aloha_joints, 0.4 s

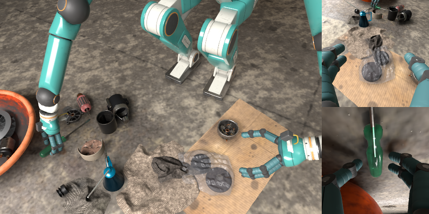R joints 84 31 -63 18 67 -22 -65, 669 -321 23, 37 -6 -93, 19 98 2, 46, tips 0 -32 146, 12 31 146, -12 31 146. L joints 28 30 28 79 95 -85 -16, 423 329 207, 30 -83 -47, -94 -34 -1, 106, tips 0 62 145, 12 -61 147, -12 -61 147. Torso joints 19. Camera 828 325 846, -51 -36 -78, -54 84 -4
[0.491, 0.531, 0.486, 1.385, 1.662, -1.479, -0.276, 0.84, 0.000, 0.062, 0.145, 0.012, -0.061, 0.147, -0.012, -0.061, 0.147, 1.465, 0.539, -1.108, 0.306, 1.167, -0.388, -1.136, 0.37, 0.000, -0.032, 0.146, 0.012, 0.031, 0.146, -0.012, 0.031, 0.146, 0.019]

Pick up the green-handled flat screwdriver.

[0.492, 0.531, 0.486, 1.385, 1.662, -1.479, -0.276, 0.84, 0.000, 0.062, 0.145, 0.012, -0.061, 0.146, -0.012, -0.061, 0.147, 1.465, 0.539, -1.109, 0.306, 1.166, -0.389, -1.133, 0.09, 0.000, -0.012, 0.146, 0.012, 0.013, 0.146, -0.012, 0.013, 0.146, 0.019]
